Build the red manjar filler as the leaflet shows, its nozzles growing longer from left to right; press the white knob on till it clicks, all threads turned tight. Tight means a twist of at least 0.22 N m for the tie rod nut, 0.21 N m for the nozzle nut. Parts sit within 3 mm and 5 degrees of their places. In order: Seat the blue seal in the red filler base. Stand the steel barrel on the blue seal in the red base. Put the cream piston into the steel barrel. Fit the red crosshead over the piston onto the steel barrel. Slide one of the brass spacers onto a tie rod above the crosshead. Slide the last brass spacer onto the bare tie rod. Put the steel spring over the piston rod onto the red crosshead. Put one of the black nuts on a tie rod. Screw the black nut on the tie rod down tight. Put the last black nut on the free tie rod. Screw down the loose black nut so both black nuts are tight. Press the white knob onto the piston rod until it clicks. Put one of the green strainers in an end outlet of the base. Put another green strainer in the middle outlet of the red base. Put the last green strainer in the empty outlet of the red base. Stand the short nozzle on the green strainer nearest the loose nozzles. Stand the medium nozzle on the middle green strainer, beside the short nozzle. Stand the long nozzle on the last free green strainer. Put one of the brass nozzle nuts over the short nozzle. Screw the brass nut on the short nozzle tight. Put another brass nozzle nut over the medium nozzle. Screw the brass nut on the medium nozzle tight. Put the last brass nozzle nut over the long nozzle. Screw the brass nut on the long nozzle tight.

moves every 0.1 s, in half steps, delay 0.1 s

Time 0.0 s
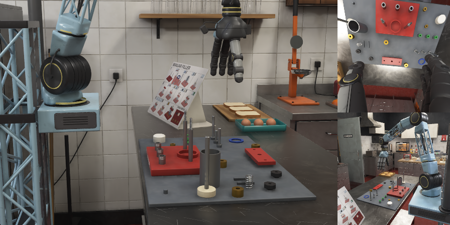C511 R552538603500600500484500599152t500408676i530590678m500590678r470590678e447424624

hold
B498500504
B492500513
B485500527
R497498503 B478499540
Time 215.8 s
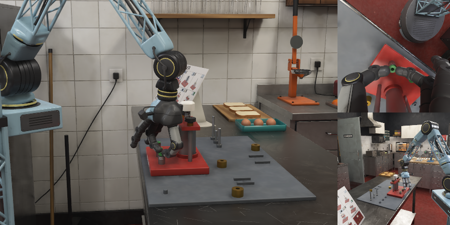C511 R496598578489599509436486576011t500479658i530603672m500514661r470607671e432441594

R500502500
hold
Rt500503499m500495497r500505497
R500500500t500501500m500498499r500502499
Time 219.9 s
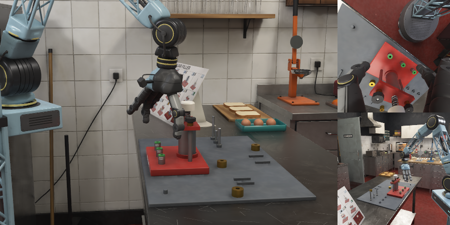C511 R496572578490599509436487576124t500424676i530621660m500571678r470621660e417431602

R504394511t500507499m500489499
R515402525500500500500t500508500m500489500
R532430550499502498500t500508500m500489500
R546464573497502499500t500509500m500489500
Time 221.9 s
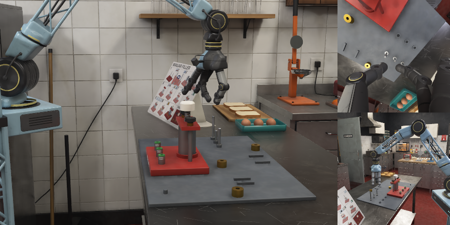C511 R543568652498600501439499580017t500473674i530620661m500513674r470620661e445444628

R514584521t500506498i500500499m500491497r500502498
R507580508499500498500t500501500i500501499m500501500r500504496
R500562500t500501500r500503497
R498538501r500503497
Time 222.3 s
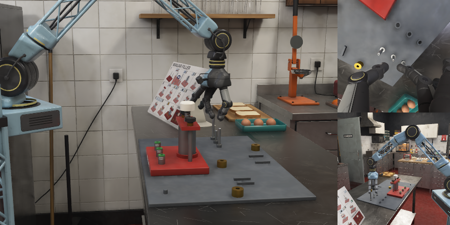C511 R547586658499600500440500580018t500475675i530623658m500517676r470619662e455452632

R497518499
Rr500503497
Rr500507494
R500498500
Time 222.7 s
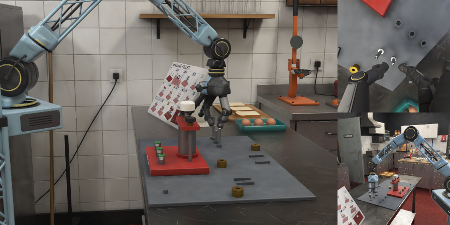C511 R547591658500600500440500580025t500474676i530625657m500523678r470617663e457454632

hold
hold
R503512503
R506526504
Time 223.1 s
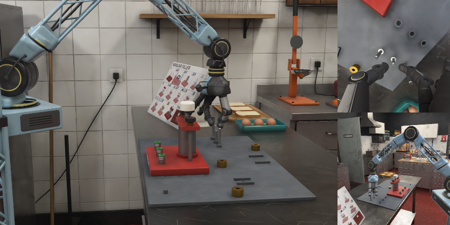C511 R547591658500600500440500580025t500474676i530625657m500523678r470624657e457454632

R504544505
R501550502
R500540500
R500524500
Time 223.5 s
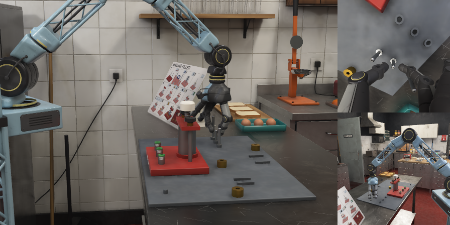C511 R548599659500600500440500580025t500474676i530625657m500523678r470625657e461458633

R498510501
hold
hold
hold
